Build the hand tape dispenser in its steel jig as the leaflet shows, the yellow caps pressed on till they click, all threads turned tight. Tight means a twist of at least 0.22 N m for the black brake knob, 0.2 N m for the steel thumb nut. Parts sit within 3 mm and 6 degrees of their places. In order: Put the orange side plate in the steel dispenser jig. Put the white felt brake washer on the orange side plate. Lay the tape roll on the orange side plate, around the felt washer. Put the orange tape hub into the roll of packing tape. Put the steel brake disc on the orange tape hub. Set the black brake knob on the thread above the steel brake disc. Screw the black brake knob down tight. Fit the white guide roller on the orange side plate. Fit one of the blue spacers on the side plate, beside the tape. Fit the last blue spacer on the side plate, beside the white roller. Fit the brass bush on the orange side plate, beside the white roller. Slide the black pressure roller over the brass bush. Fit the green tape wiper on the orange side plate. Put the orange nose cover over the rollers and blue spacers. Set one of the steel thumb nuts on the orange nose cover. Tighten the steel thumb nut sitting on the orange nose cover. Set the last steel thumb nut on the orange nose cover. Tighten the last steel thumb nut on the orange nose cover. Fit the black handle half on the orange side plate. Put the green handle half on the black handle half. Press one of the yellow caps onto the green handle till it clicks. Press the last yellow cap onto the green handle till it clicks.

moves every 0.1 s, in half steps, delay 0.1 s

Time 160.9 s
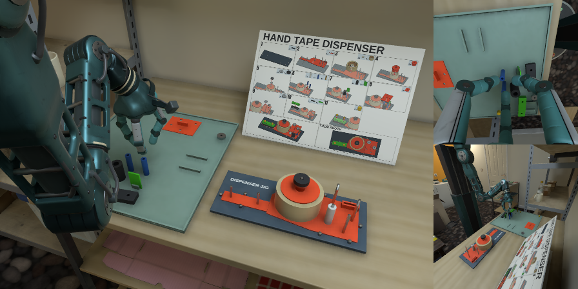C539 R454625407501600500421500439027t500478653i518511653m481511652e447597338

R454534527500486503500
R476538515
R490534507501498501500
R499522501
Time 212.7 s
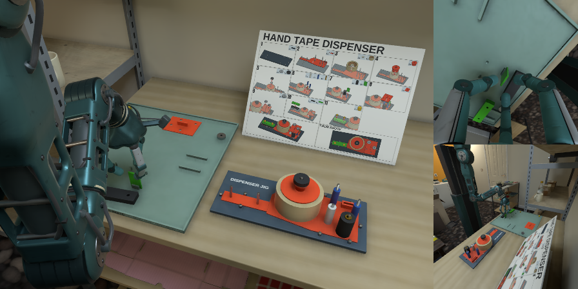C539 R449637397500600500469500405033t500476653i521512653m478513652e449599317

R500516500t500508497i489494495m509495496
Rt500501500i500500501m501499500
R500502500t500499501i502501502
hold
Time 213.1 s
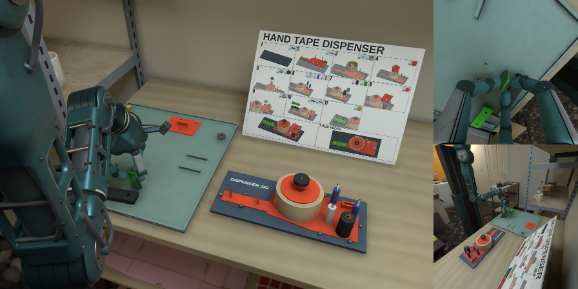C539 R449641397500600500469500405019t500482651i514508650m484509650e449599316

hold
Rt500502500i497498500m502499500
Rt500505500i495497500m504498500
hold
Rt500505500i495497500m504498500
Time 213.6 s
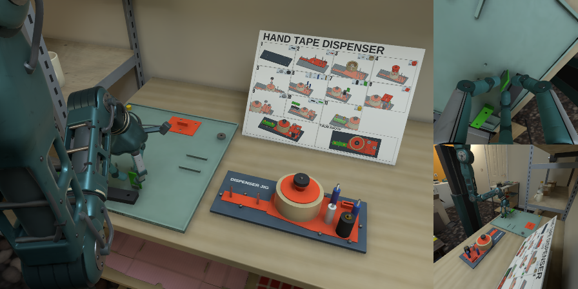C539 R449641397500600500469500405023t500480652i516509653m482510652e449599316

Rt500505500i495497500m504498500
Rt500505500i495497500m504498500
Rt500505500i495497499m504497500
Rt500505500i495497499m504497500
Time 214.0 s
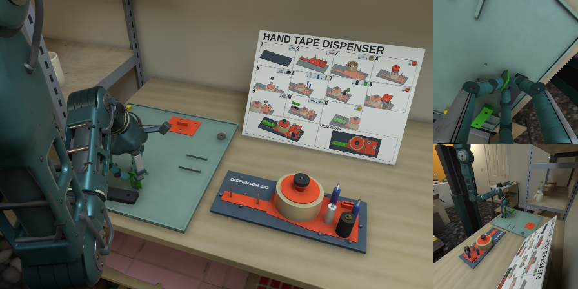C539 R449641397500600500469500405010t500487653i510506653m487507653e449599316

Rt500500499i499499499m505497500
Rt500499499m505497499
Rm506497499
Rm506497500
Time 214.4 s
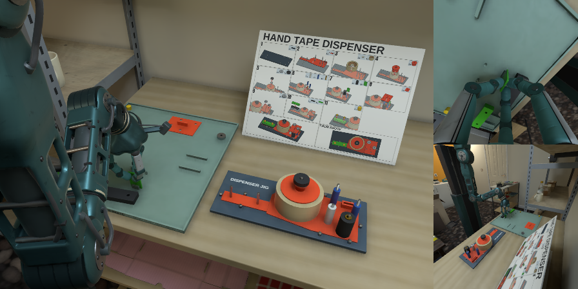C539 R449641397500600500469500405006t500486653i509505653m491505653e449599316

Rt500506498i494496497m505497497
Rt500511495i488493493m510494493
R500498500t500515493i484490490m514492489
R500484500
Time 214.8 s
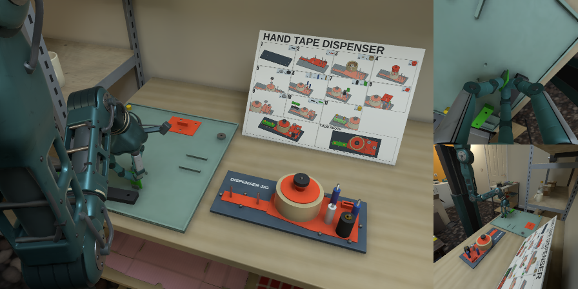C539 R449641397500600500469500405002t500487652i508504652m494504652e449599316

R503468503500502500500i486491491
R514458517500514500500i487491491
R528456535500530500500i487491491
R547470552500548500500i487491491
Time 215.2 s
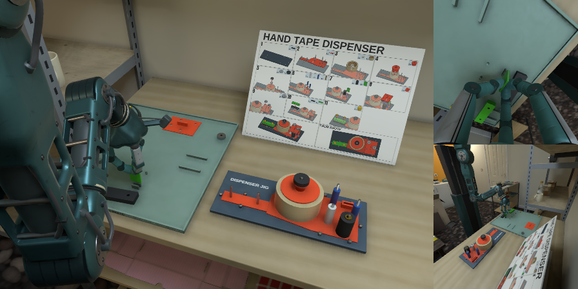C539 R450635398500600500465500406001t500488652i507504651m494503652e449600319

R567488561499564499500i487491491
R578498558499572499500i487491491
R582500554500576500500i487491491
R587500547500576500500i487490492m513491491
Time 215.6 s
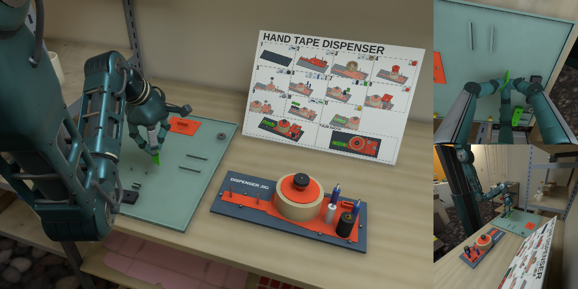C539 R463632410500600500429500430001t500488652i507504651m494503652e449598336

R590498541499576499500i487490492m513491491
R591500534500576497500i487490492m513491491
R593500530500574497500t500514493i488490491m513491491
R594500523501574499500i488490491m513491491
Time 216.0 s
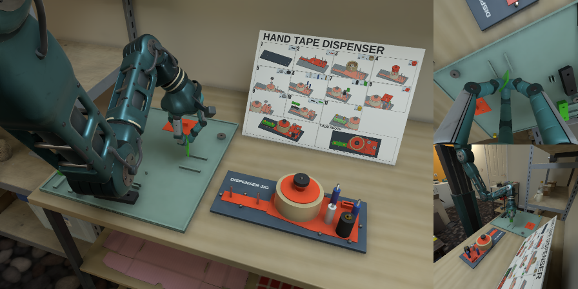C539 R482632419499600500402499479001t500488652i507504652m494503652e455592353

R596498519504574499500i488490491m513491491
R596498513507574496500t500513493i488490491m513491491
R595498509511574495500i488490491m513491491
R590500502514574495500i488490491m513491491
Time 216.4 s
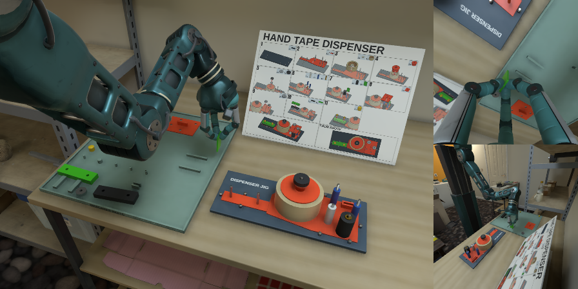C539 R502632423501600503406500533001t500488652i506504652m494503652e465584365

R588500499517574495500i488489491m512491491
R586500495521572493500i488489491m512490491
R585498490524570493500i489489491m512490491
R582500485527570493500i489489491m512490491
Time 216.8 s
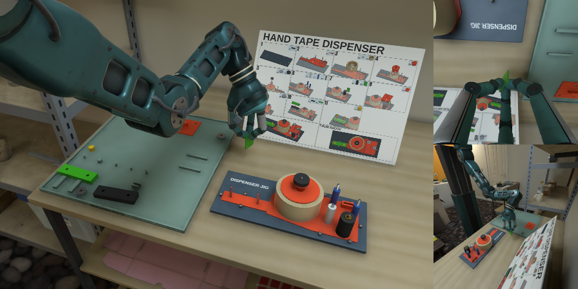C539 R521632423508599513437495577001t500488652i506504652m494503652e475577371

R581500483528570495500i489489492m512490491
R580500479528570498500i489489492m512490491
R578498478527570499500t500514493i489489492m512490491
R575500475527570502500i489489492m512490491
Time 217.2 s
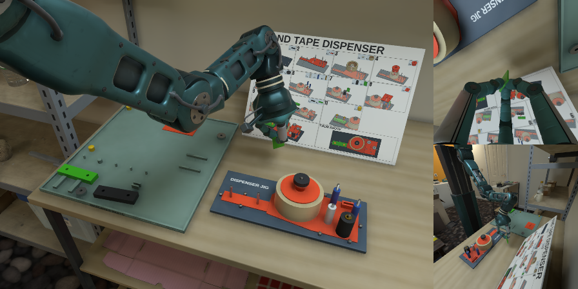C539 R539632420521594525483479596001t500488652i507504652m494503652e485573369

R573500472528570506500i489489492m512490491
R570500469530570508500i489488491m512490491
R567500466528570509500i489488491m512490491
R563498464528570512500i489488491m512490491
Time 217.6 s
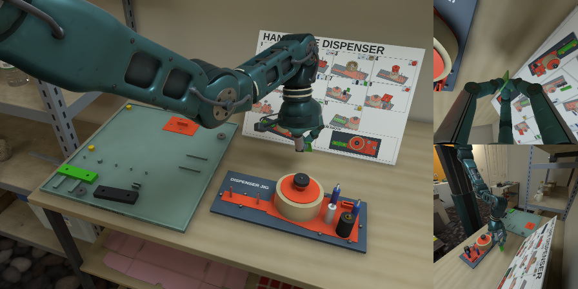C539 R557632413534589530538458582001t500488652i507504652m494503652e498567364

R560498464527568513500i489488491m511490491
R556500463528568515500i489488491m511490491
R550500463528568515500i489488491m511490491
R543500461528568518500t500514492i489488491m511490491
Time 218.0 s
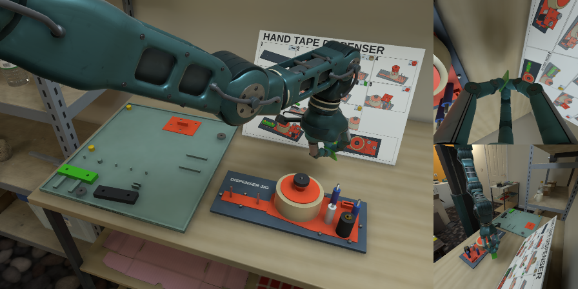C539 R568632407540587529572451549001t500488652i506504651m494503652e506563360

R540498461528566518500i490488491m511490491
R536500463528566518500i490488492m511490492
R532500464528568518500i490488492m511490492
R525500465528568518500i490488492m511490492
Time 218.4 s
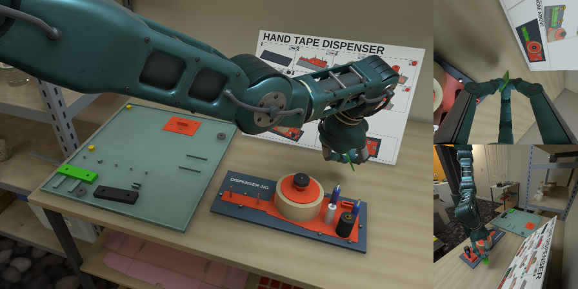C539 R577631398542587526590457497001t500488652i507504651m494503652e512562352

R520500466529566519500i490488492m511490492
R515500466528566520500i490488492m511490492
R512500466525566520500i490488492m511490492
R506500469522568523500i490488492m510490492
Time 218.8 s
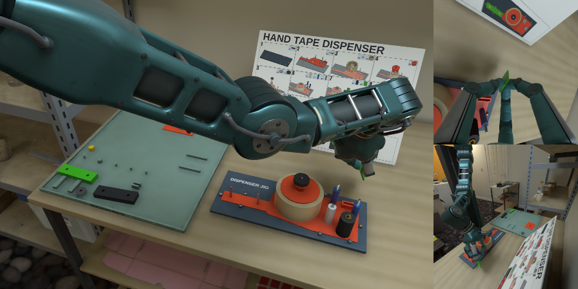C539 R582631391542588523580476446001t500488652i507504651m494504652e512567344

R502500473522568526500i490488492m510490492
R499500476518568527500i490488492m510490492
R493500479514566531500i490488492m510490492
R489500480509566533500i490488492m510490492
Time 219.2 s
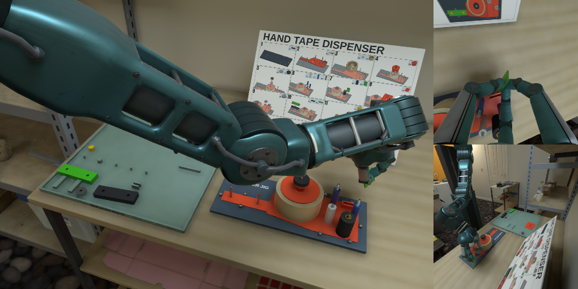C539 R583632385535592517546499411001t500488652i507504651m494504652e508572339

R485498481505566531500i490488492m510490492
R482500484498562532500i490488492m510490492
R482500487494554534500i490488492m510490492
R482498490492546530500i491488492m510490492
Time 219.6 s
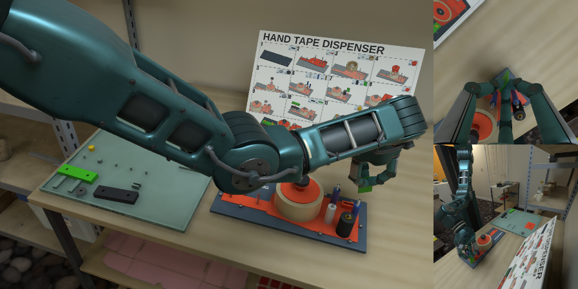C539 R579632380514599506493507400001t500488652i507504651m494504652e507574338

R479500490494538523500i491488492m510490492
R483502491496528513500i491488492m510490492
R485506493497518506500i491488492m509490492
R490506496497508503500i491488492m509490492
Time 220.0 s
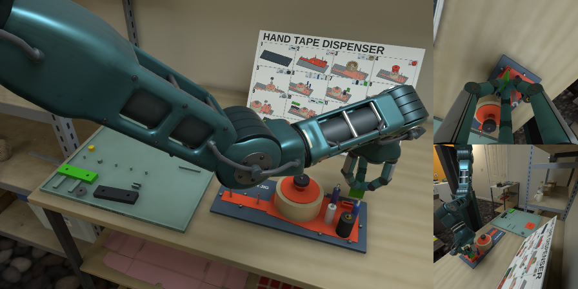C539 R575632378501600501470501405001t500488652i507504651m494504652e507574339

R496506499i491488493m509490493
Ri491488493m509490493
Rt500515492i491488493m509490493
R500502500i491487492m509490493
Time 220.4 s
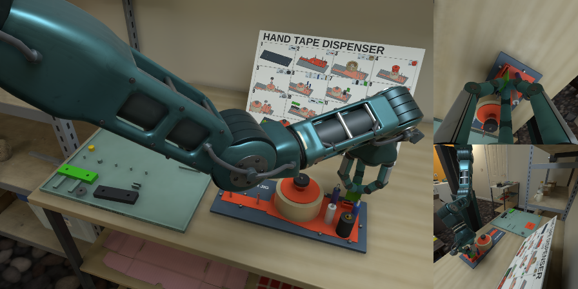C539 R574633377500600500466500406001t500488652i507504651m494504652e506575339

Ri491487492m509490493
Ri491487492m509490493
Ri491487493m509490493
R500500500501500499500i491487493m509490493
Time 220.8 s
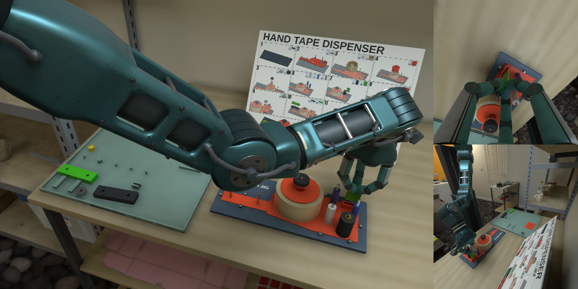C539 R574633377500600500466500406001t500488652i507504651m494504652e506575339

R497502500502498490500i491487492m509490493
R496504499502496482500i491487492m509490493
R494508500500498483500i491487492m509490493
R496510501499498487500i491487492m508490493
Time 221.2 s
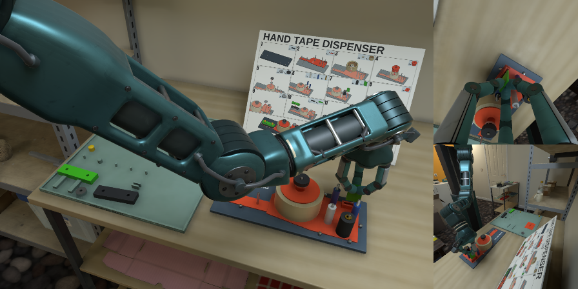C539 R574634377509600501468503405001t500488652i507504651m494504652e502579338

R497512500499498490500i491487492m508490493
R497510500499500493500i492487492m508489493
R497510500499500493500i492487493m508489494
R494506503i492487493m508489494
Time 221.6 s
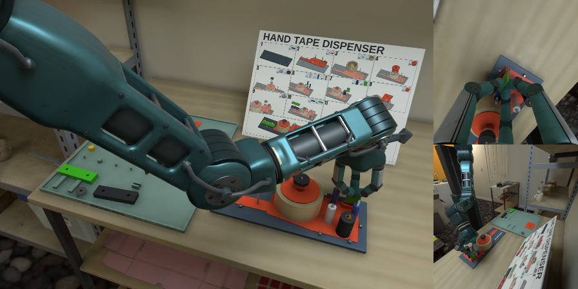C539 R573636378515599500469505405001t500488652i507504651m494504652e498582337

R491504503500500500500i492487493m508489494
R499502501503500509500i491487492m508489493
R507504499505500517500i491487492m508489493
R513506496505500517500i491487492m508489493
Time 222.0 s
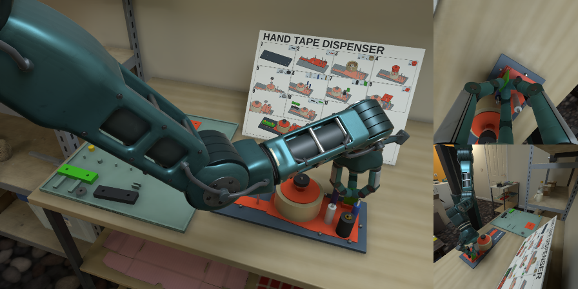C539 R572637378513599501469505405001t500488652i507504651m494504652e497582337

R510510496505500514500i491487492m508489493
R506510497504500510500i492487492m508489493
R501508499i492488492m508489493
R499506499i492488492m508489493
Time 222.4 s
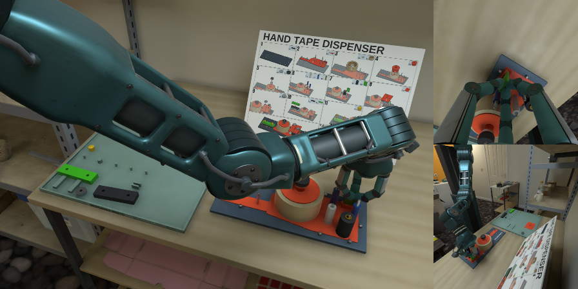C539 R574639377503600504468505405001t500488652i507504651m494504652e504577337

Ri492488493m508489493
R500502500i492488493m507489493
Rt501515491i492488493m507489493
Rt501514492i491490494m508492494
